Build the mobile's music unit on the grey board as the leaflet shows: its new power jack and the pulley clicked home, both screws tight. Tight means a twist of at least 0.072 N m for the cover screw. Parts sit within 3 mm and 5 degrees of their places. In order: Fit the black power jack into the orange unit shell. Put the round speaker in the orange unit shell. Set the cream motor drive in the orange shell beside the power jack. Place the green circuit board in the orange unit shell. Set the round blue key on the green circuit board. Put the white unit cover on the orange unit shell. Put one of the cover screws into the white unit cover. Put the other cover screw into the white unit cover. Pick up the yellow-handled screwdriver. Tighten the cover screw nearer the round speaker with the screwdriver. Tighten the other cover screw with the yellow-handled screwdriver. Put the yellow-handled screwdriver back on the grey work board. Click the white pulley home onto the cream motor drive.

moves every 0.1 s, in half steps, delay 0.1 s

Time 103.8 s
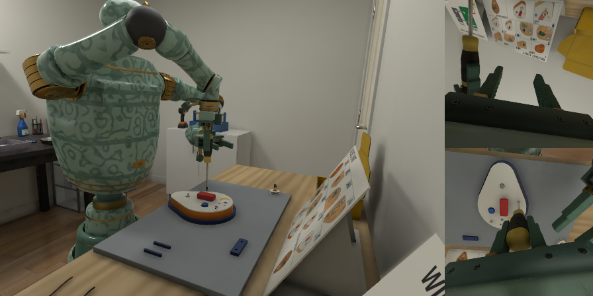C511 R489544473499600500501500600029e454463415 L504544492558505419581500558056e491507598

R498500496498384501500
R499500498498384501500
R499500498500384500500
R499500498500386500500
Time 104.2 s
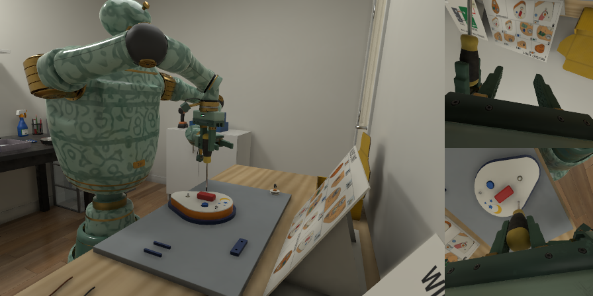C511 R489544473499600499424500566029e456473411 L504544492558505419581500558056e491507598

R501500497500384500500
R502498499500384500500
R502498499498384501500
R502500499498384501500
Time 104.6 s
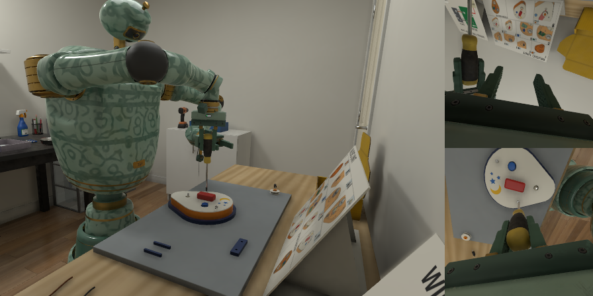C511 R489544472500600499401499486029e456483408 L504544492558505419581500558056e491507598

R502500499500384500500
R501500502500384500500
R501500502500384500500e500550504
R502500504500386500500
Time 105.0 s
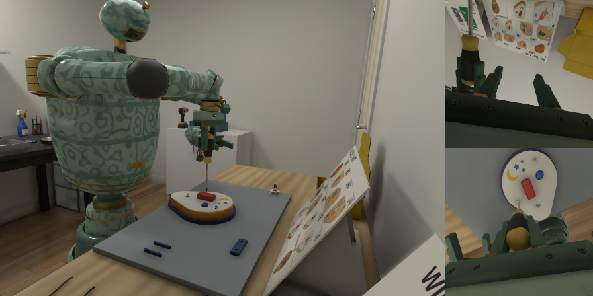C511 R490544472500600499447499416029e457492408 L504544492558505419581500558056e491507598

R501500502500386500500
R501500502500384500500e498548510
R499500503500384500500
R499504503500392500500
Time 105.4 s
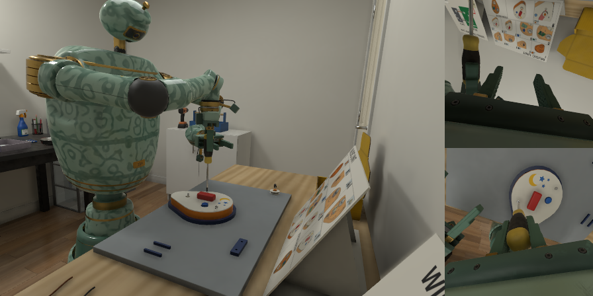C511 R490544472501600499518499402029e456502410 L504544492558505419581500558056e491507598

R499508503500432500500
R499512503500474500500
R500510500
hold
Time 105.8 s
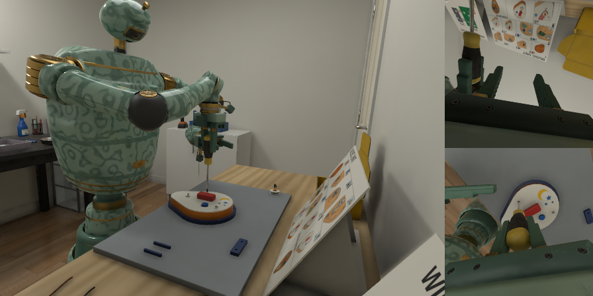C511 R490545473501600500573500431029e456509411 L504544492558505419581500558056e491507598

hold
R499506498500550500500e500492496
R498506496500598500500
R498506496500616500500
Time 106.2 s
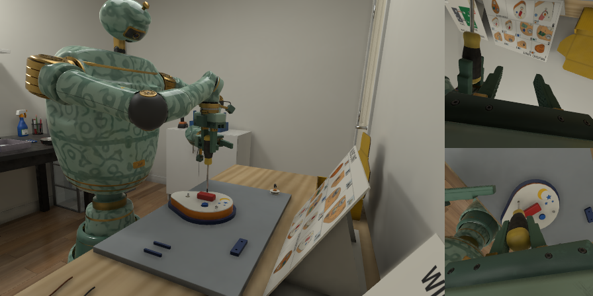C511 R490545473501600500564500423029e456508411 L504544492558505419581500558056e491507598

R498506496498618501500
R496506497498620501500e503458492
R496504495498620501500
R496504495498620501500
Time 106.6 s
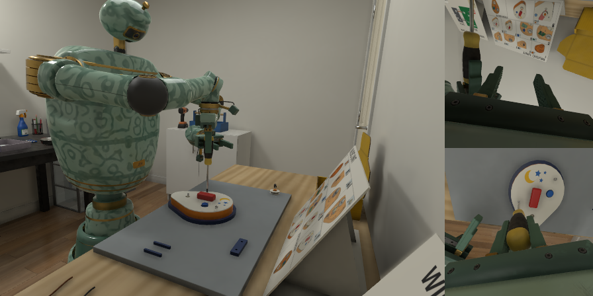C511 R490545473501600500484500401029e456499409 L504544492558505419581500558056e491507598

R495504498499618503500
R495504498499618503500
R493504499499620503500
R494504501499620503500e500462504
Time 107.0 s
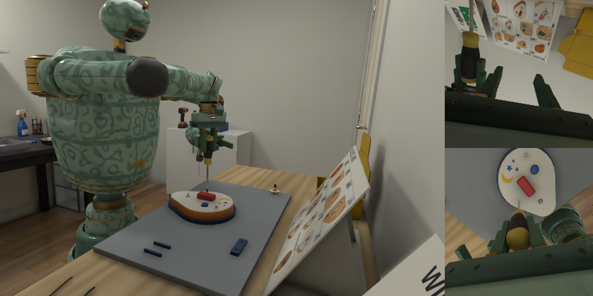C511 R490545472501600499415501448029e457489408 L504544492558505419581500558056e491507598

R494504501499618503500
R495504503501618502500
R495504503501620502500
R496504502502618504500
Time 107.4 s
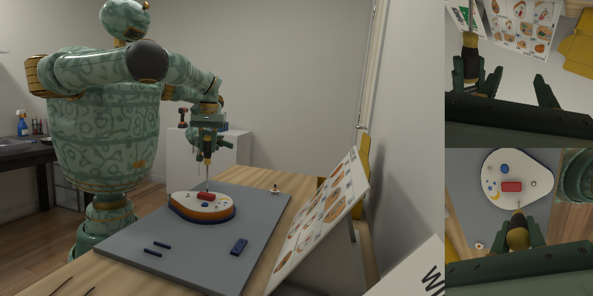C511 R489545473501600499405501531029e456480409 L504544492558505419581500558056e491507598

R497504504502618504500
R497504504501620502500
R497504504501620502500
R499504503503618501500
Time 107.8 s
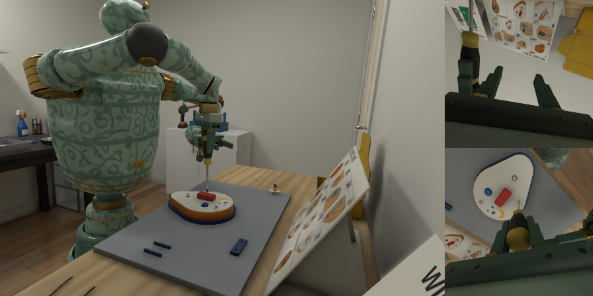C511 R489545473500600499461501592029e455470412 L504544492558505419581500558056e491507598

R499504503503618501500
R499504503501620502500
R501502502501612502500
R501496502500572500500
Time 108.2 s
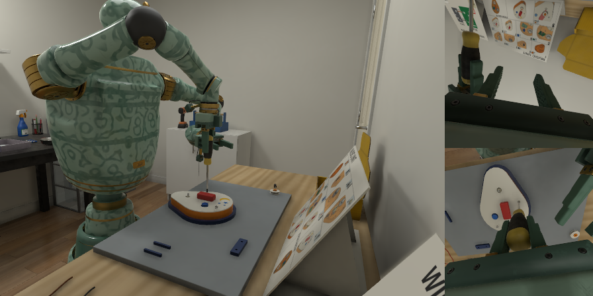C511 R489545473500600500545500589029e454461417 L504544492558505419581500558056e491507598

R498488501500520500500
R497486499500458500500
R497492499500410500500
R497500499501388502500
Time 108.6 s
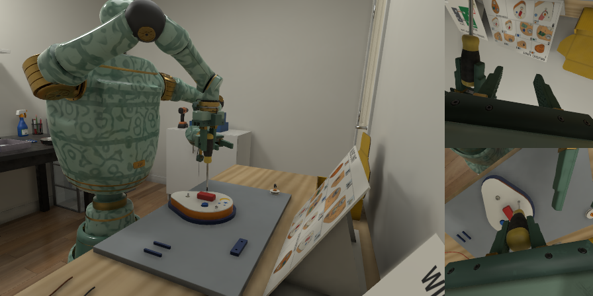C511 R489543474500600500560500580029e453458419 L504544492558505419581500558056e491507598

R497500499501384502500
R498500496500384500500
R496500497500384500500
R498500496500386500500
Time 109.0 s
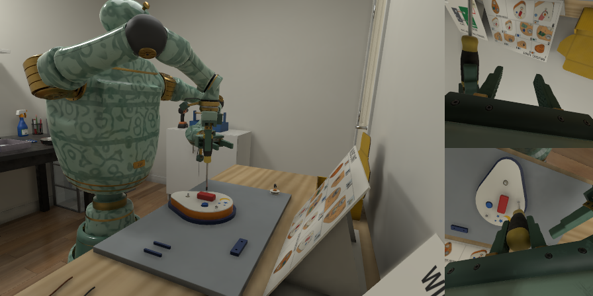C511 R489543473499600500479500598029e455468412 L504544492558505419581500558056e491507598

R499500498500386500500
R499500498500384500500
R501498497500384500500
R501498497500384500500
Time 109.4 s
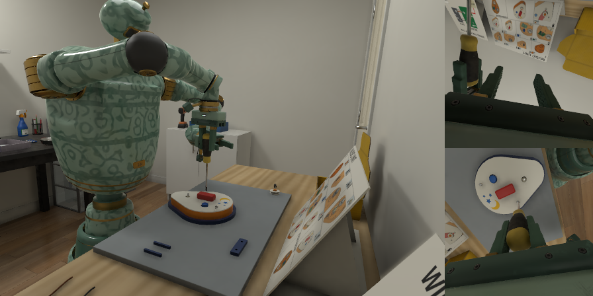C511 R489543473499600500413499549029e456478409 L504544492558505419581500558056e491507598

R502500499499384498500
R502500499499384498500
R502500499498384501500
R502500499498384501500
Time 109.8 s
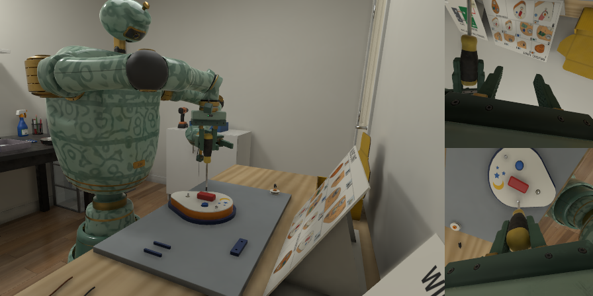C511 R489543472500600499406500465029e457487408 L504544492558505419581500558056e491507598

R501500502500384500500
R501498502500384500500e498550505
R501498502500384500500
R502500504500384500500
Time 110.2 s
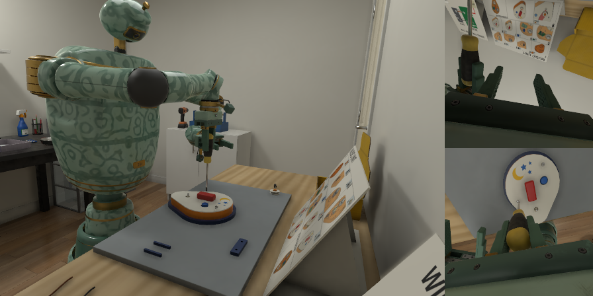C511 R490543472500600499465499406029e457497408 L504544492558505419581500558056e491507598

R502500504500384500500
R499502503500384500500e498548514
R499504503500392500500
R499510503500432500500
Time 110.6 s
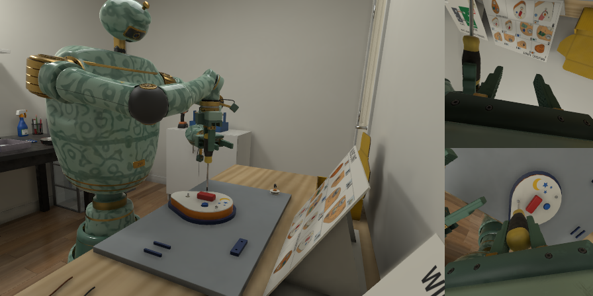C511 R490543473501600500549500413029e456507411 L504544492558505419581500558056e491507598

R500512500
hold
R499504498
R499504498498500501500
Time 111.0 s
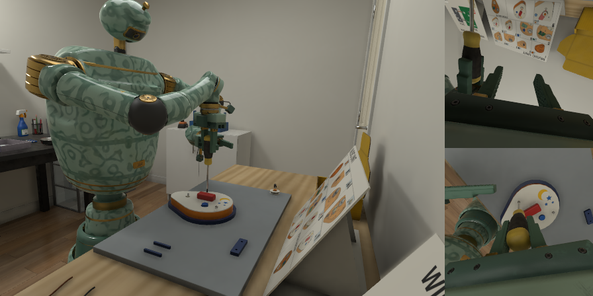C511 R490545473501600501572500431029e455511412 L504544492558505419581500558056e491507598

hold
R499504498497508499500
R499504498497548499500
R499504498498592501500e503472492
R499504498498614501500
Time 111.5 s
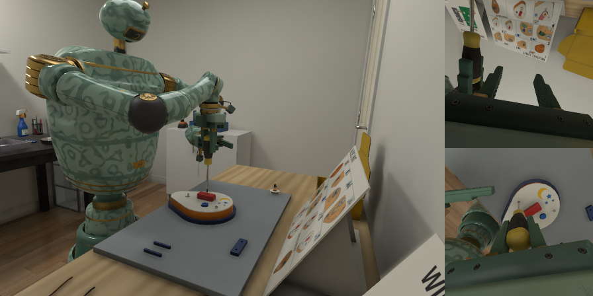C511 R490545473501600500563500422029e456510412 L504544492558505419581500558056e491507598

R496504497498618501500
R496504497500618500500
R496504497500618500500e503458492
R495504498499618503500
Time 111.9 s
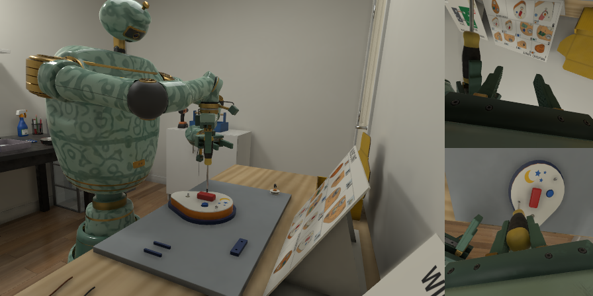C511 R490545473502600500484500401029e456501409 L504544492558505419581500558056e491507598

R495504498499618503500
R493504499501618502500
R494504501501620502500
R495504503499618503500e503462507
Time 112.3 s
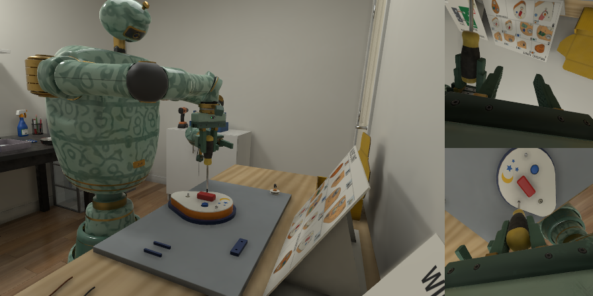C511 R490545472501600499415501448029e457491408 L504544492558505419581500558056e491507598

R495504503500618504500
R495504503502618504500
R495504503503618501500
R495504504501618502500
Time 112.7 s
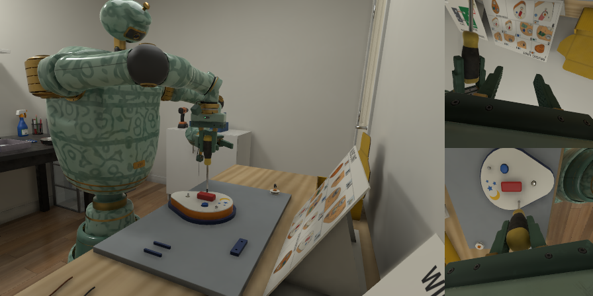C511 R489545473500600499405501531029e457482409 L504544492558505419581500558056e491507598

R497504504502618504500
R497504504502618504500
R495504504503618501500
R497504504503618501500
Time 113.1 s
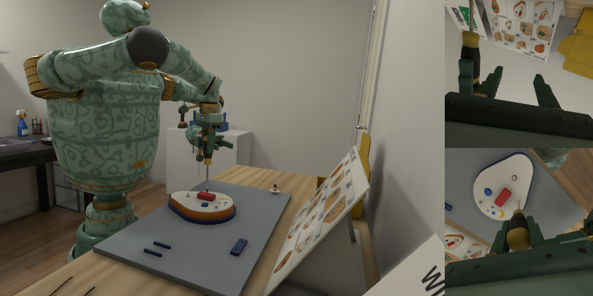C511 R489545473500600499462501592029e456472412 L504544492558505419581500558056e491507598

R500504504503618501500
R500504504501618502500
R500502504503610501500
R499496503503570501500
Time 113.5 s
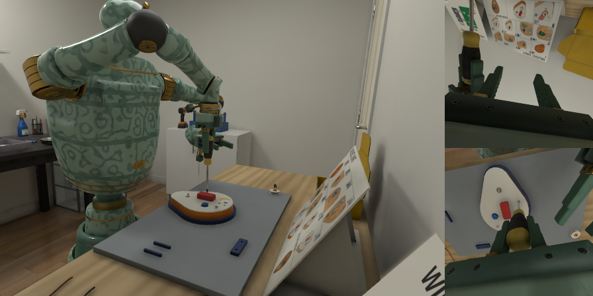C511 R489545474500600500545500589029e454462417 L504544492558505419581500558056e491507598

R498488501502520499500
R496486502503458501500
R496492500501410502500
R497498499500388500500
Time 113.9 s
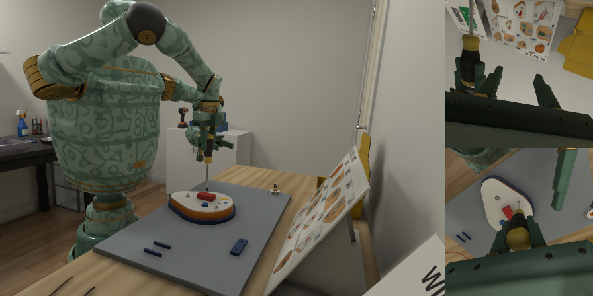C511 R489544474500600501560500580029e453460417 L504544492558505419581500558056e491507598

R499500498500384500500
R498500496500384500500
R496500497500384500500
R499500498500384500500
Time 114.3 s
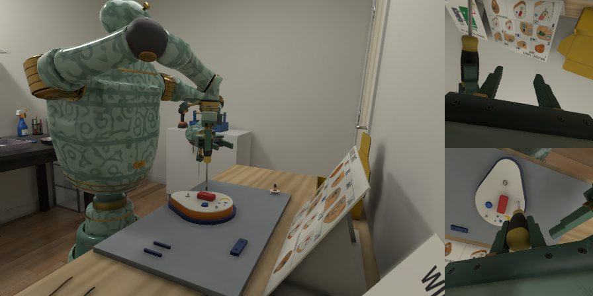C511 R489544474499600500490499600029e455470412 L504544492558505419581500558056e491507598

R499500498498384501500
R501500497498384501500
R499498498500384500500
R499498498500386500500
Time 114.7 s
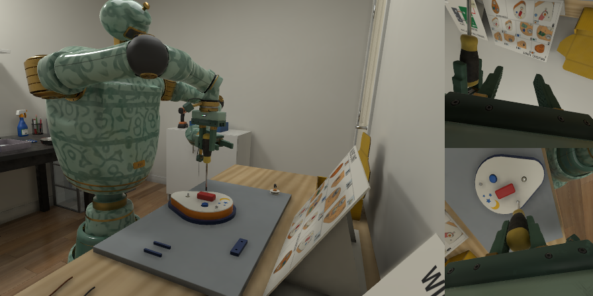C511 R489544473499600499418499557029e456480409 L504544492558505419581500558056e491507598

R501500497500384500500
R502500499500384500500
R502500499500384500500
R502500499500384500500e499550503
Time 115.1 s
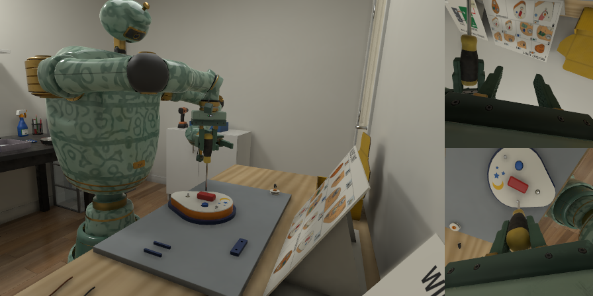C511 R489543472499600499406499465029e457489408 L504544492558505419581500558056e491507598

R503500501500384500500
R501500502500384500500
R501500502500384500500
R502500504500384500500e497548512
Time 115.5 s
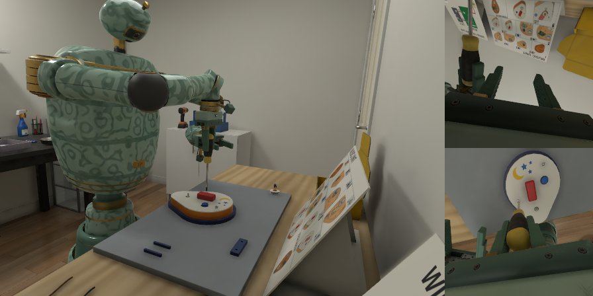C511 R490544472500600499465499406029e457499409 L504544492558505419581500558056e491507598

R502500504500384500500
R499500503500386500500
R499502503500392500500
R499508503500432500500e496520506
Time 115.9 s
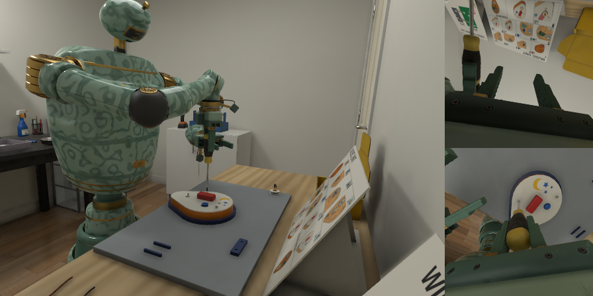C511 R490544473501600500539500408029e456508412 L504544492558505419581500558056e491507598

R498514501500476500500
hold
R499504498500500500500
R500504500
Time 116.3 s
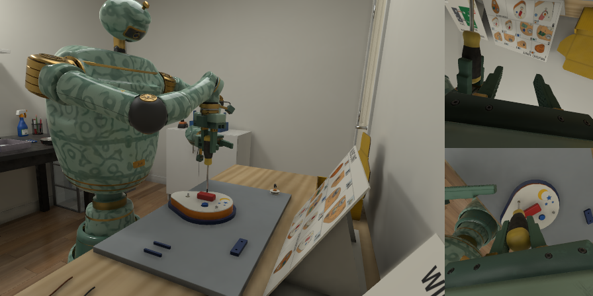C511 R490545473501600500572500431029e455511412 L504544492558505419581500558056e491507598

hold
R500504500499508498500
R499504498499548498500
R498504496500592500500
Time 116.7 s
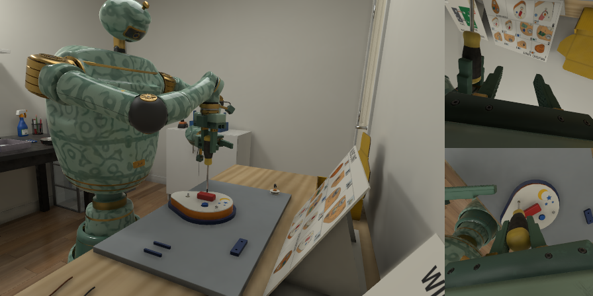C511 R490545473501600500572500431029e455511413 L504544492558505419581500558056e491507598

R498504496500614500500
R498504496500618500500e505460487
R496504497498618501500
R496504497498620501500
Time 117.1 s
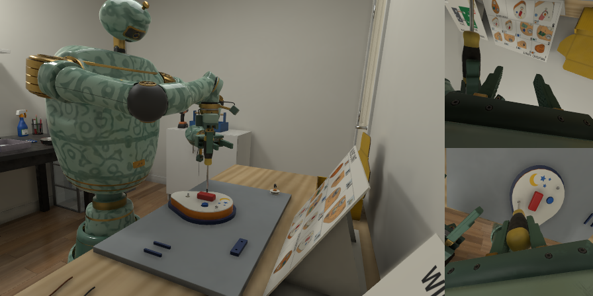C511 R490545473501600500516500401029e456503409 L504544492558505419581500558056e491507598

R495504498498620501500e502458495
R495504498499618503500
R495504498501618502500
R493504499501618502500
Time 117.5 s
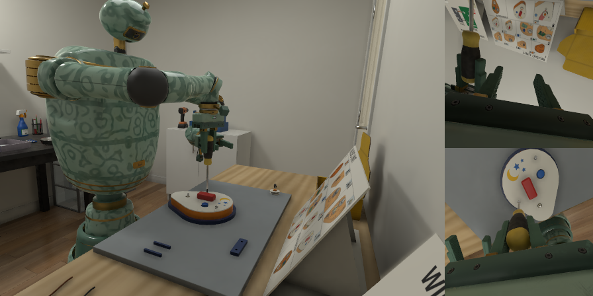C511 R490545473501600499428500431029e457494408 L504544492558505419581500558056e491507598

R494504501499618503500
R495504503499618503500
R495504503500618504500
R495504503501618502500
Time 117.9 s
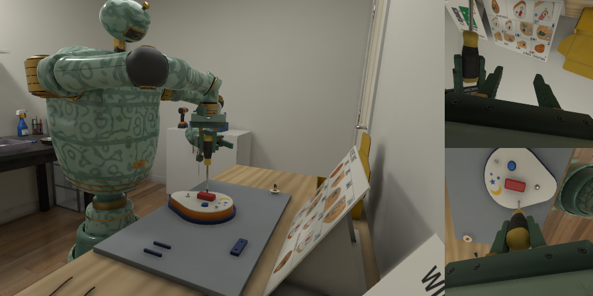C511 R489545473501600499400501510029e457483408 L504544492558505419581500558056e491507598

R495504503501618502500
R495504504501620502500
R497504504502620504500
R497504504502618504500
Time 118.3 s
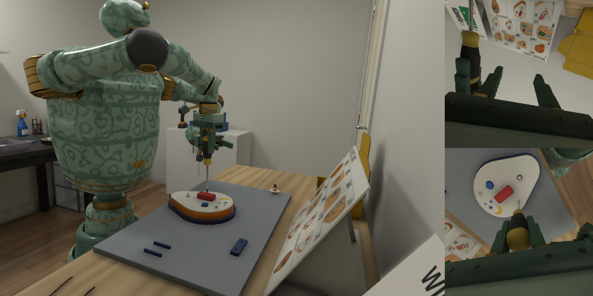C511 R489545473501600499434501575029e456473411 L504544492558505419581500558056e491507598

R497504504503618501500
R497504504503618501500
R500504504503618501500
R502502504501610502500
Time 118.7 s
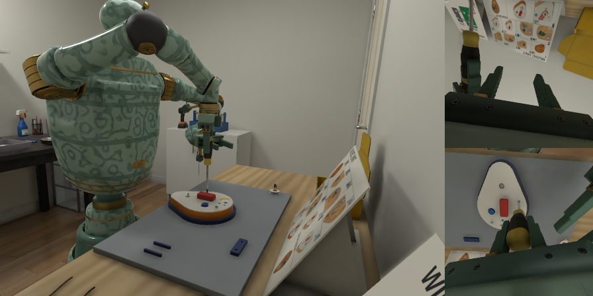C511 R489545473500600500525500597029e454464416 L504544492558505419581500558056e491507598

R499494503501570502500
R498488501502520499500
R496486502502458499500
R496494500500410500500
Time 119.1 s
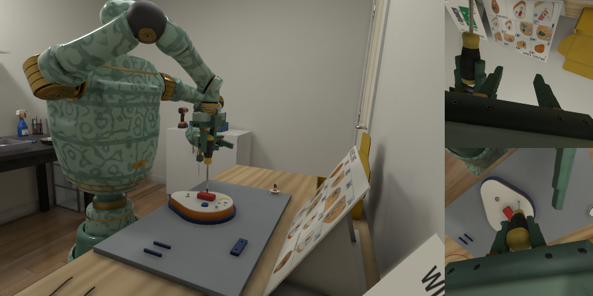C511 R489545474500600500569500572029e453458419 L505544492558505419581500558056e491507598

R497498499498390501500
R498500496498386501500
R498500496500384500500
R496500497501384502500
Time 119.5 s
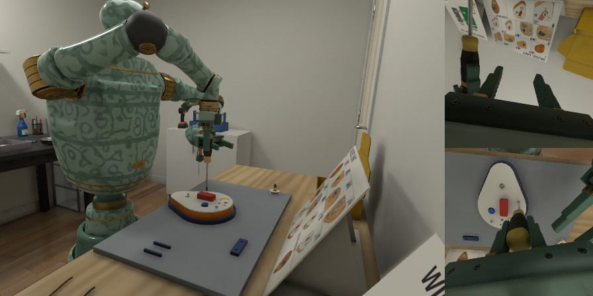C511 R489544474499600500501500600029e455466414 L504544492558505419581500558056e491507598

R499498498500384500500
R499500498500384500500
R499500498498384501500
R501500497498384501500
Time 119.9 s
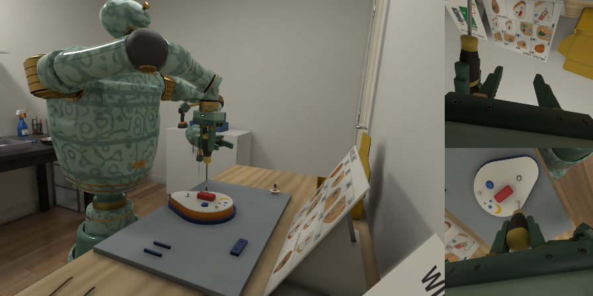C511 R489543473499600500433500574029e456476410 L504544492558505419581500558056e491507598

R501500497500384500500
R501500497500384500500
R502498499500384500500e501550497
R503498501500384500500
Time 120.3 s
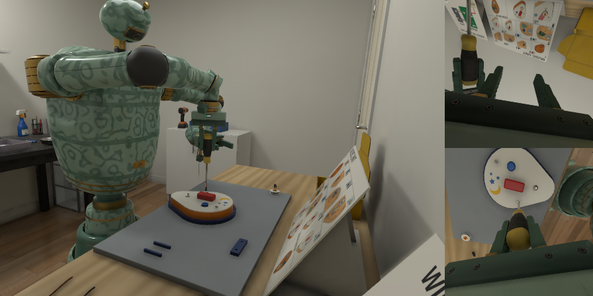C511 R489544472499600499401499486029e457485408 L504544492558505419581500558056e491507598

R503500501500384500500
R500500500500384500500
R501500502500384500500e498548505
R501500502500384500500
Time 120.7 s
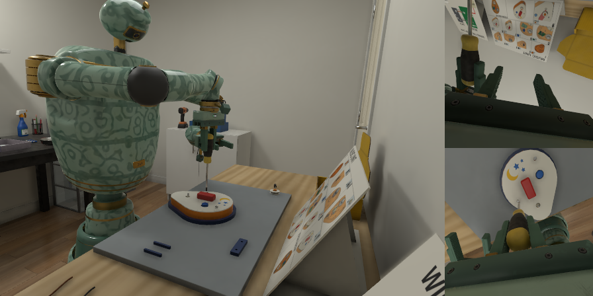C511 R490544472500600499437499422029e457495408 L504544492558505419581500558056e491507598

R501500502500384500500
R501500502500386500500e497546512
R500502504500384500500
R500504504500392500500
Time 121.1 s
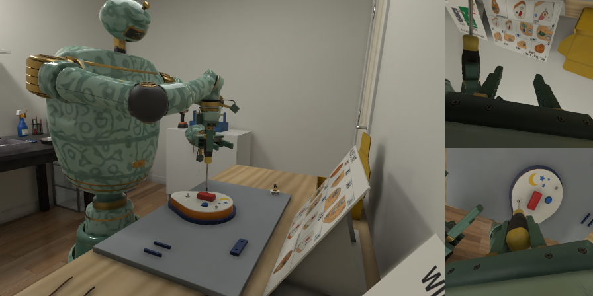C511 R490544473500600500528500404029e456505411 L504544492558505419581500558056e491507598

R499508503499432498500
R498512501500476500500e497506499
R500508500500496500500
R499504498
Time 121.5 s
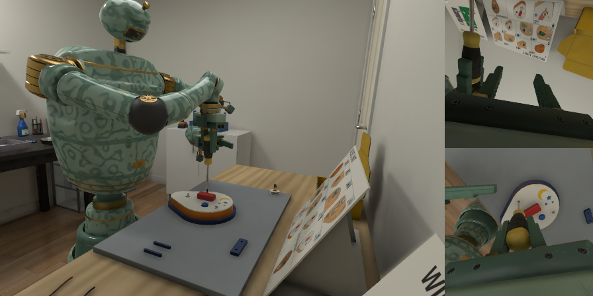C511 R490545473501600500572500431029e455511412 L504544492558505419581500558056e491507598

hold
hold
R499504498500550500500
R499504498500596500500
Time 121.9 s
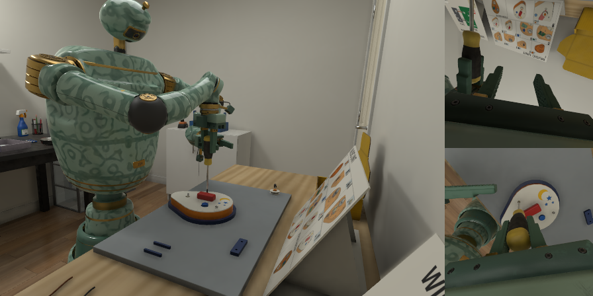C511 R490545473501600500570500429029e455511412 L504544492558505419581500558056e491507598

R498504496498616501500
R498504496498618501500e505458491
R496504497498620501500
R496504497498620501500
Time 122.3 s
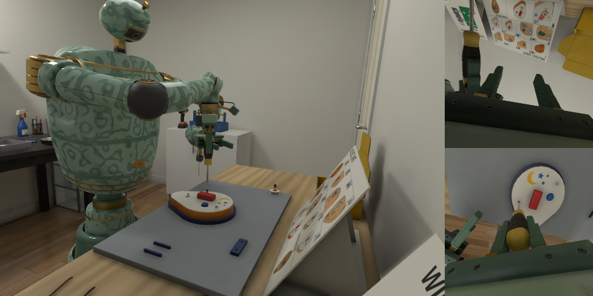C511 R490545473501600500495500400029e456502409 L504544492558505419581500558056e491507598

R495504498501620502500
R495504498501618502500
R493504499499618503500e503460501
R494504501499620503500
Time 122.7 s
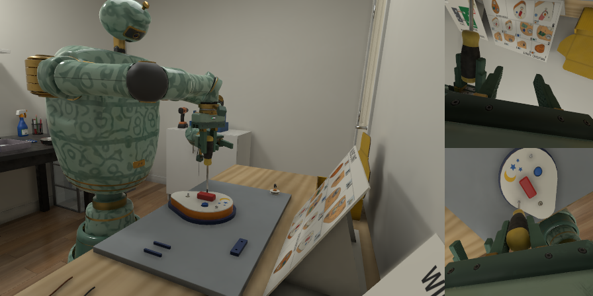C511 R490545472502600499421501439029e457492408 L504544492558505419581500558056e491507598

R494504501499620503500
R495504503502618504500
R495504503502618504500
R495504503501618502500
